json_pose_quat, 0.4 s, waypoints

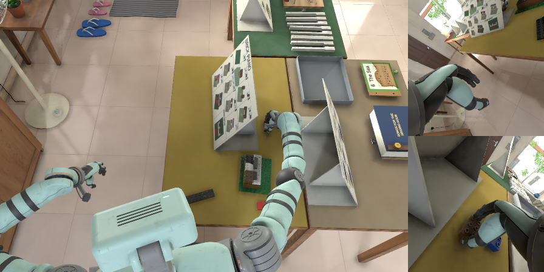R 640 -507 800, 5 20 -98, 97 -24 0, 52, tips 13 8 105, 17 72 105, 4 72 105. L 447 201 959, 0 0 -100, -82 57 0, 39, tips 12 -13 104, 18 -65 105, 3 -65 105. Base. Camera -76 -69 2014, 50 -10 -86, -20 -98 0
{"right": {"position": [0.640, -0.507, 0.800], "rotation": [0.066, -0.784, -0.612, -0.082], "gripper": 0.052, "thumb": [0.013, 0.008, 0.105], "index": [0.017, 0.072, 0.105], "middle": [0.004, 0.072, 0.105]}, "left": {"position": [0.447, 0.201, 0.959], "rotation": [0.001, 0.461, -0.887, 0.001], "gripper": 0.039, "thumb": [0.012, -0.013, 0.104], "index": [0.018, -0.065, 0.105], "middle": [0.003, -0.065, 0.105]}, "base": [0.000, 0.000, 0.000]}

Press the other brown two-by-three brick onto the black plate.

{"right": {"rotation": [0.065, -0.784, -0.612, -0.081], "gripper": 0.041, "thumb": [0.013, 0.014, 0.105], "index": [0.018, 0.066, 0.105], "middle": [0.004, 0.066, 0.105]}, "left": {"thumb": [0.013, -0.013, 0.104], "middle": [0.003, -0.066, 0.105]}}
